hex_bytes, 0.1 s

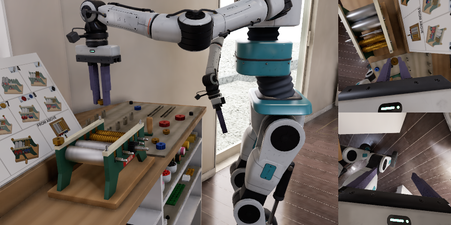R 271 559 1510, 28 94 -19, 10 16 98, 128. L -210 244 922, 0 100 0, -90 0 44, 25. Base. Camera 1175, -1 30 95, 100 2 0

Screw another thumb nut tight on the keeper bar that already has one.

80080080080080080000086F7DA81A7F17E9743FFF800800800
